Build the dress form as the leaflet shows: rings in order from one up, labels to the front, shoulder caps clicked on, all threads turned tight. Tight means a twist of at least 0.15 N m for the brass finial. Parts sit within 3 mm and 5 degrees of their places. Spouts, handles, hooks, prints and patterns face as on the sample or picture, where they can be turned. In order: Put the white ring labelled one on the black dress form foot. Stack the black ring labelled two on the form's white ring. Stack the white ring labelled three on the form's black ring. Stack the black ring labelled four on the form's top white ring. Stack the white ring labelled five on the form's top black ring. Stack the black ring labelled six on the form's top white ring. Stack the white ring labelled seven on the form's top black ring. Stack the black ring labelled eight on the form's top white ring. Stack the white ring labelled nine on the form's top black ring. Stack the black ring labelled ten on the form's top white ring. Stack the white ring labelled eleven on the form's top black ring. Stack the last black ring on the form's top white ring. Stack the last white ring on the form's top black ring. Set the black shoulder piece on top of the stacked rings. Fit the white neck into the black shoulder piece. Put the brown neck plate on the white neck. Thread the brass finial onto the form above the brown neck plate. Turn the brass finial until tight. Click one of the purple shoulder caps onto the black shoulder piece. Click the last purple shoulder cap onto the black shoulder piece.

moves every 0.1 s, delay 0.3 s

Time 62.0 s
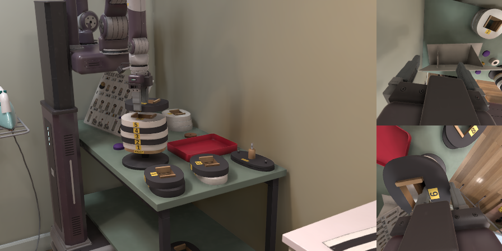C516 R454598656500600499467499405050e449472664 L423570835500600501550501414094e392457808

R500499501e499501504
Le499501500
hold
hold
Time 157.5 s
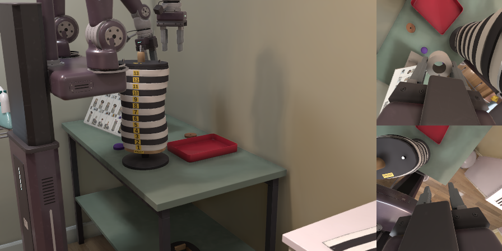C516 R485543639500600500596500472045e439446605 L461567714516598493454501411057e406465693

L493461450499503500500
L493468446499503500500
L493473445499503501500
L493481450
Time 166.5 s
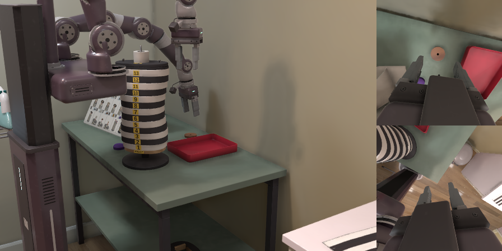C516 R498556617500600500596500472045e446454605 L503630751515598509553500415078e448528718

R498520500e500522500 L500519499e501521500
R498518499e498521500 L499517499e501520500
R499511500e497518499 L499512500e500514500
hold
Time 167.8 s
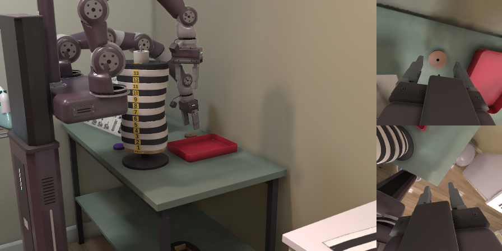C516 R498571617500600500596500472045e446470605 L503645751515598509553500415078e448544719

L499516500
L499511500
L499506499
hold
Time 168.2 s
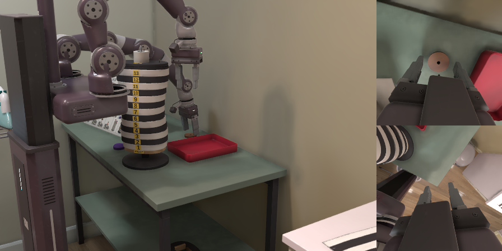C516 R498571617500600500596500472045e446470605 L503652751514599509554500416078e448551719

hold
L499499500500500500460
L499499500500500500460
L499499500500500500460
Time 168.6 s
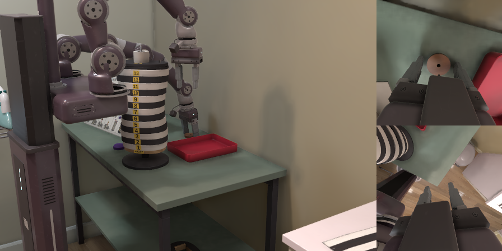C516 R498571617500600500596500472045e446470605 L503655751515599509554500416078e448555718

L499499500500500500490
L499499500500500500490
L499499499500500500490
hold
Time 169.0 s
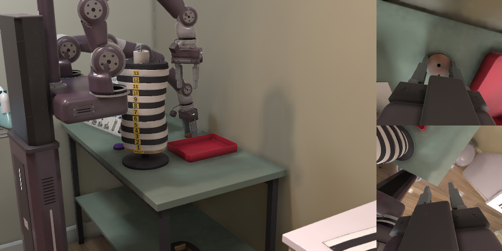C516 R498571617500600500596500472045e446470605 L503655751514599509554500416054e448555718

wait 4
R499498500 L499498500
R499494500e501495500 L499494500e500496500
R499488500e501489500 L499488500e500490500
R499482499e501482500 L499481500e500483500
R499477499e500479500 L499476500e500478500
R499473500e498477500 L499472500e500474500
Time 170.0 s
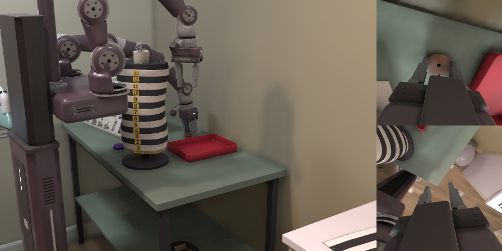C516 R498569617500600500596500472045e446469605 L503654751514599509554500416054e448554718

R498473500e499477500 L499473499e500475500
R499475500e500477500 L499475499e500476500
R499477500e501478500 L499477500e500478500
R499478500e501479500 L499478500e500480500
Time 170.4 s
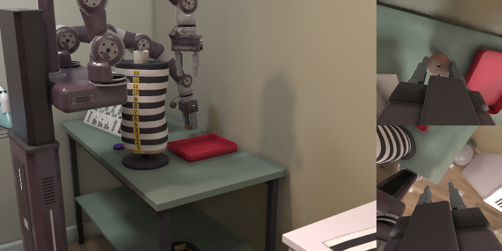C516 R498559617500600500596500472045e445461605 L503644751514599509554500416054e448545719

R499478499e501479500 L499478500e500480500
R499479499e502479500 L499478500e500480499
R499479499e502479501 L499479499e499481499
R499479500e502479501 L499478499e500480499
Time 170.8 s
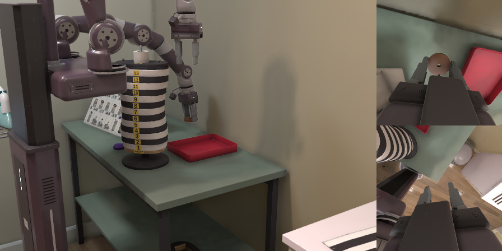C516 R498550617500600500596500472045e445451605 L503634751514599509554500416054e448535719

R499478500e501479500 L499478499e500479500
R499478500e501479500 L499478500e500480500
R499480499e502479501 L499480500e499482500
R499485499e505480501 L499484500e499487499
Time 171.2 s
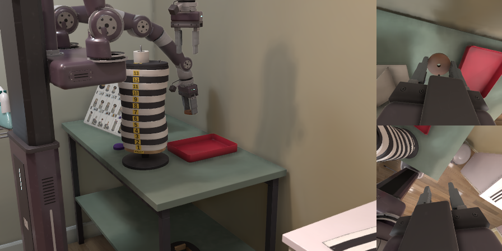C516 R498541617500600500596500472045e445442605 L503625751514599509554500416054e448526718

R498491500e504487501 L499490500e499493499
hold
L499499500
hold
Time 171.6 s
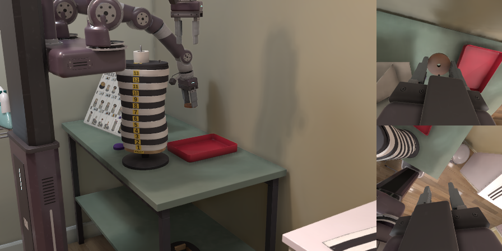C516 R498534617500600500596500472045e446434605 L503618751514599509554500416054e448518718

hold
L497491495
L493482489
R499499499 L489469481
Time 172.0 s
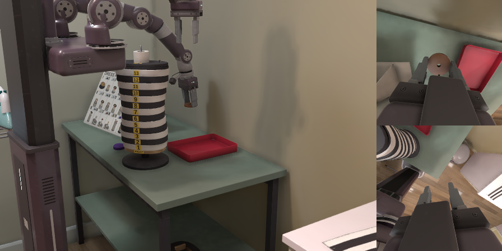C516 R498534617500600500596500472045e446432605 L503618751514599509554500416054e448518718

L485459474500501500500
L483451469
L482448466500501501500
L481447466499501501500
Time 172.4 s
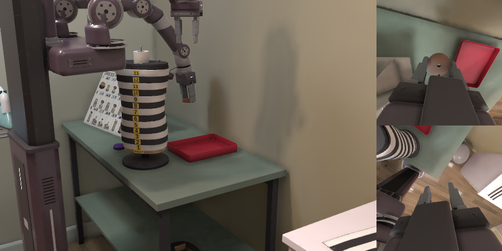C516 R498534617500600500596500472045e446432605 L500609746515598510554500416054e449506717

L481447466499501501500
L481447466499501501500
L481448466
L480449464499501501500
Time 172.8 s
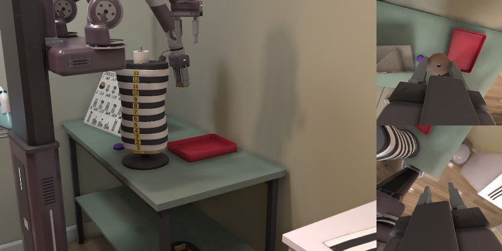C516 R498534617500600500596500472045e446432605 L493588732516598510553500415054e445480709

L479450462
L478452460500502501500
L477455459
L476458456
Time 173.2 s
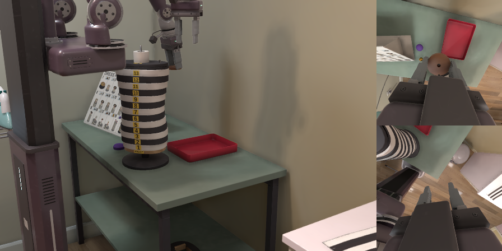C516 R498534617500600500596500472045e446432605 L485567717516598509552500414054e436459699

L475462454499501501500
L474467452499502501500
L473471451499502501500
L475476455
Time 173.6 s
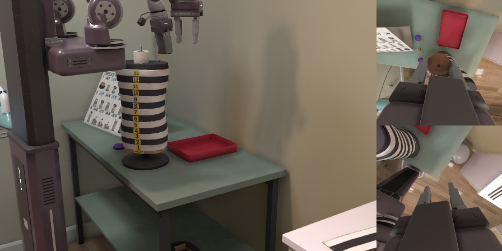C516 R498534617500600500596500472045e446432605 L476549700516598510550500414054e422444687

L478481461499501501500
L484489471
L489494481499501500500
L495498490
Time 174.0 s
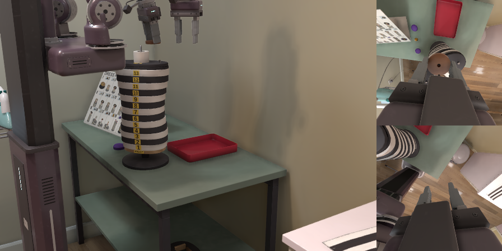C516 R498533617500600500596500472045e446432605 L466538680516598509548501413054e407435678

L498499497
hold
hold
hold
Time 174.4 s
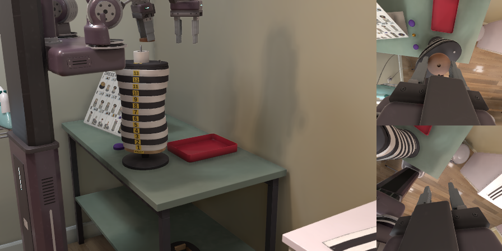C516 R498533617500600500596500472045e446432605 L462536673516598509548500412054e401434676

L494500497
L488500494
L484501492
L485501493
L490503495
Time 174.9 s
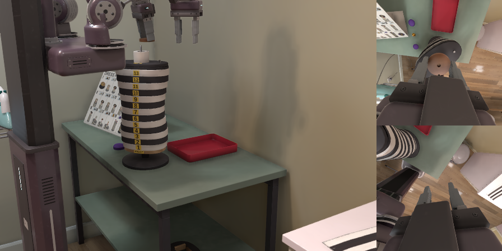C516 R498533617500600500596500472045e446432605 L462536673516598508547500412054e401434676

L496505498
L499506500
L500506501
hold
